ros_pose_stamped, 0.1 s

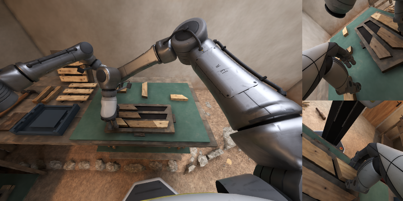R 455 118 70, 12 3 -99, -98 19 -11, 34, tips 14 25 134, 26 75 135, 7 75 135, -11 46 60. L 683 139 115, 0 0 -100, 13 99 0, 51, tips 13 -17 134, 25 -84 135, 7 -84 136, -11 -43 71. Base. Head -9 45. Camera 137 -11 523, 69 -11 -71, -16 -99 0
right_pose: {position: {x: 0.4550, y: 0.1185, z: 0.0704}, orientation: {x: -0.637, y: 0.768, z: -0.027, w: 0.057}}
right_gripper: {position: 0.0337}
right_thumb: {thumb_x: 0.0144, thumb_y: 0.0251, thumb_z: 0.1337}
right_index: {index_x: 0.0257, index_y: 0.0747, index_z: 0.1355}
right_middle: {middle_x: 0.0072, middle_y: 0.0753, middle_z: 0.1350}
right_ring: {ring_x: -0.0108, ring_y: 0.0462, ring_z: 0.0602}
left_pose: {position: {x: 0.6827, y: 0.1387, z: 0.1151}, orientation: {x: -0.063, y: -0.998, z: -0.001, w: 0.000}}
left_gripper: {position: 0.0510}
left_thumb: {thumb_x: 0.0131, thumb_y: -0.0171, thumb_z: 0.1338}
left_index: {index_x: 0.0253, index_y: -0.0844, index_z: 0.1355}
left_middle: {middle_x: 0.0071, middle_y: -0.0842, middle_z: 0.1355}
left_ring: {ring_x: -0.0107, ring_y: -0.0435, ring_z: 0.0714}
base: {forward: 0.0000, left: 0.0000, turn_left: 0.000}
head: {pan: -0.161, tilt: 0.791}

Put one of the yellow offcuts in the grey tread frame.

right_pose: {position: {x: 0.4539, y: 0.1129, z: 0.0645}, orientation: {x: -0.633, y: 0.771, z: -0.025, w: 0.059}}
right_gripper: {position: 0.0191}
right_thumb: {thumb_x: 0.0139, thumb_y: 0.0601, thumb_z: 0.1207}
right_index: {index_x: 0.0238, index_y: 0.0560, index_z: 0.1302}
right_middle: {middle_x: 0.0061, middle_y: 0.0590, middle_z: 0.1291}
right_ring: {ring_x: -0.0107, ring_y: 0.0458, ring_z: 0.0605}
left_pose: {position: {x: 0.6827, y: 0.1388, z: 0.1152}, orientation: {x: -0.063, y: -0.998, z: -0.001, w: 0.000}}
left_gripper: {position: 0.0512}
left_thumb: {thumb_x: 0.0127, thumb_y: -0.0178, thumb_z: 0.1338}
left_index: {index_x: 0.0261, index_y: -0.0845, index_z: 0.1355}
left_middle: {middle_x: 0.0070, middle_y: -0.0842, middle_z: 0.1355}
left_ring: {ring_x: -0.0107, ring_y: -0.0435, ring_z: 0.0715}
base: {forward: 0.0001, left: 0.0002, turn_left: 0.000}
